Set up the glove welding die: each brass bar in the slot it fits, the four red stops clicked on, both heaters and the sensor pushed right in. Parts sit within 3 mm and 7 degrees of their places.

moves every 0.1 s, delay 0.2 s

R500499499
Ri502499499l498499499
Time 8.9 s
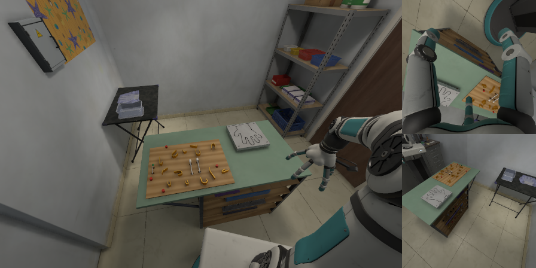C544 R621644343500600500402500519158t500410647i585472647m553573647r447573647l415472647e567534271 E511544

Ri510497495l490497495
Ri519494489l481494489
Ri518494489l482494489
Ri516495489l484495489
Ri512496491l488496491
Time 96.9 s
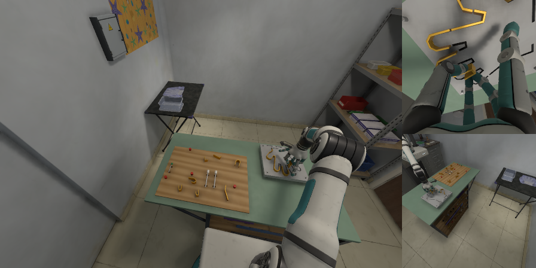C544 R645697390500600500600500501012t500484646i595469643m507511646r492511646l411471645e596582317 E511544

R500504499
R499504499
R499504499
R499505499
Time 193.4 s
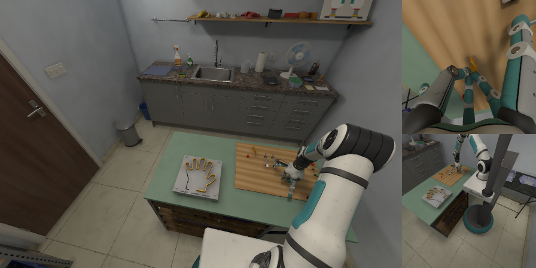C544 R631704364500600500600500505001t500493646i602467638m506507647r494507647l402468641e592565308 E511544

R448493497500472500500i493502504
R440498497500468500500i494502503r512484487l501501501
R437499496500466501500l502501502
R435499496500465501500
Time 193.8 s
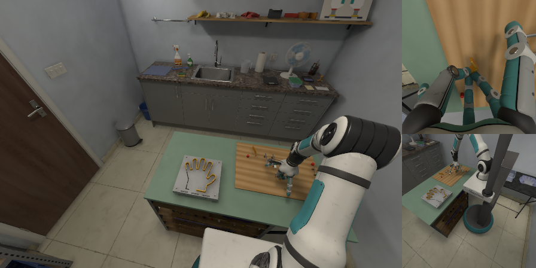C544 R615696363500600500594500535001t500493646i594469643m506507647r494507647l401468640e582556305 E511544

R435499496500465501500i498501501l499500499
R436499496500465501500
R436499496500465501500l499500499
R436499496500465501500m486481484r512485487l503501501
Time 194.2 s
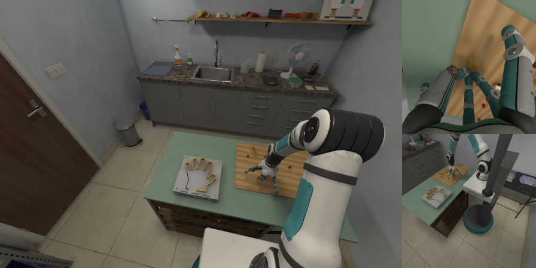C544 R587696362500600500563500578001t500493646i590471645m505507647r494507647l403468642e569551305 E511544

R436499496500465501500
R436499497500465501500l505501503
R436499497500465501500r512485488l506501503
R436499497500465501500
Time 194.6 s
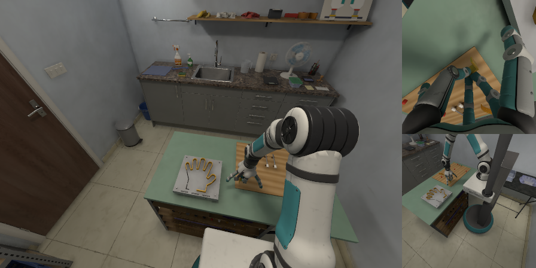C544 R558696360500600500513500599001t500493646i589471645m505507647r494507647l404469642e555548304 E511544

R436499497500465501500
R436499497500465501500
R436499496500465501500t499520487m485481484l502501501
R437499497500466501500
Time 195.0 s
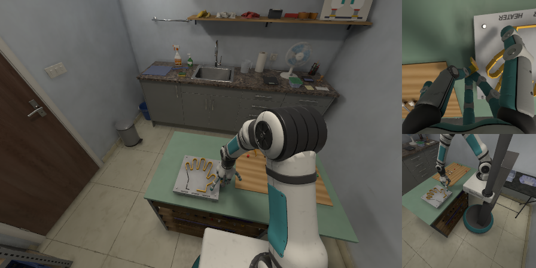C544 R530696359501600500460500592001t500493646i589471645m505507647r494507647l409470644e541549304 E511544

R440499497500467501500
R445499497500469501500
R451499497500473501500
R460499498500478501500
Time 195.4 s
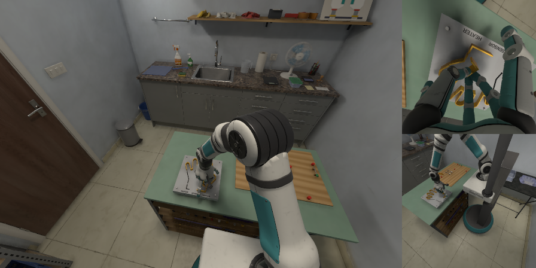C544 R502696357501600500419501558001t500493646i589471645m505507647r494508648l411471645e527551303 E511544

R468499498500483501500
R478499498500488501500t499519486m485480483r513486488
R486499498500492501500
R493498499500495501500t499519486
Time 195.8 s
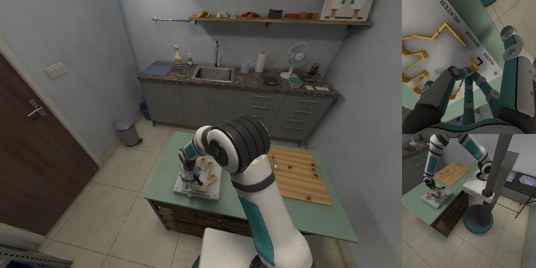C544 R483696357500600500404500527001t500494646i589471645m505507647r494508648l411471645e519555302 E511544

R497498499t499519486m485480482r512486488
Rt499519486
Rt499519486
R501499499500500500500t499519487r512486489
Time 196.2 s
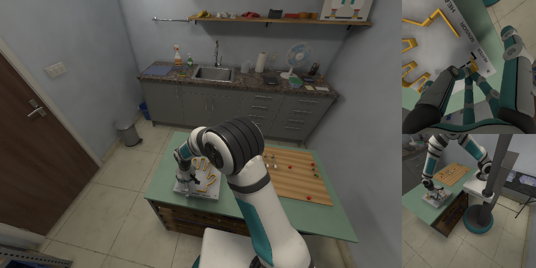C544 R479696356500600500402500518001t500494646i589471645m505507647r494508648l411471645e517556302 E511544

Rt499519487
Rt499519487m484480482r512487489
Rt498519487
R501499499t498519487
Rt498519487
Rt498519487
Rt498519487
R501499499t498519487
R501502499500500504500t498519487
R502505499499500507500t498519487
Rt498519487
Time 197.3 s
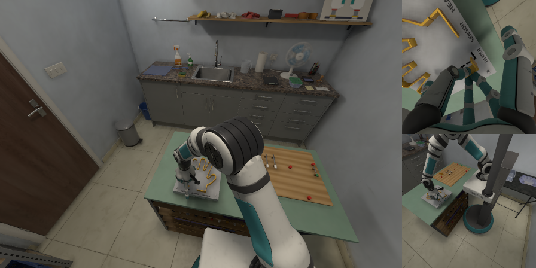C544 R479696356500600500402500518001t500493646i589471645m505507647r494508648l411471645e517556302 E511544

R501500499t498519487
Rt498519487
Rt498519486m484480481
Rt498519486
Rt498519487r512488490
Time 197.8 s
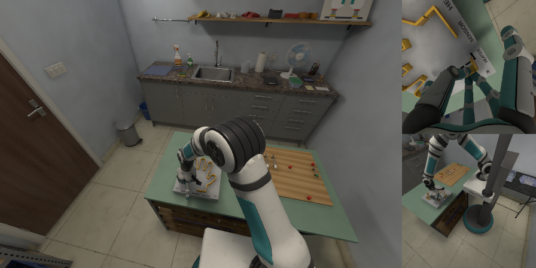C544 R479698356494600499402494518001t500493646i589471645m505507647r494508648l411471645e518556303 E511544

Rt498519487
Rt498519487m484479481
Rt498519487
R501500498t498519487
R501502498500501500500t497519487m483479481
R500503499t497519487
R500504499t497519487
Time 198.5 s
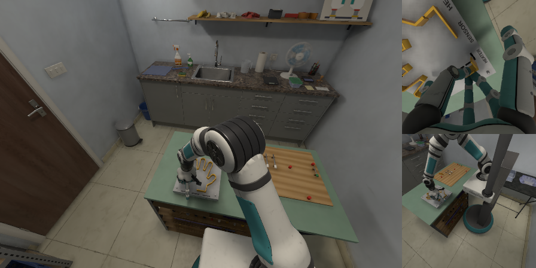C544 R479698356494600499402494519001t500493646i589471645m505507647r494508648l411471645e518556303 E511544

R501504499t497519486
R501504499t497519486
R501504499t497519486
R501505499t497519487m483479480
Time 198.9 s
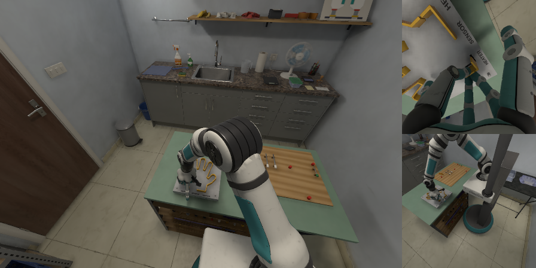C544 R479701356494600498402494519001t500493646i589471645m505507647r494508648l411471645e517557304 E511544

R501505499t497519487
R500504499t497519487r512489490
R500504499t497519487
R501504499t497519487
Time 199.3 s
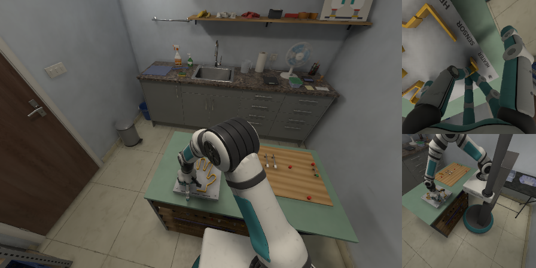C544 R479703356494600498402494519001t500493646i589471645m505507647r494508648l411471645e516559306 E511544

R501503499t497519487
Rt498518488m486480483r513483486
Rt498518488
Rt497519487m485479481r514484485
